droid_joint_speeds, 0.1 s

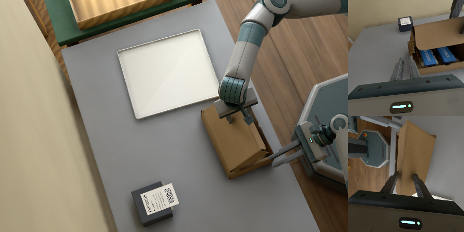R joints 109 8 -96 59 -65 103 -38, 674 -28 184, -16 0 -99, 99 0 -16, 55. L joints 89 39 -85 139 -142 101 94, 610 145 124, 82 0 -57, 0 -100 0, 18. Torso joints 519. Base. Camera 1026 498 1850, -8 -34 -94, -94 34 -4

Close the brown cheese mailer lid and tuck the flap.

[0.12, 0.30, -0.08, 0.99, -0.40, -0.52, 0.58, 0.59, 0.13, 0.47, -0.03, -0.24, 0.09, -0.56, -0.59, 0.86, -0.019, 0.000, 0.000, 0.00]
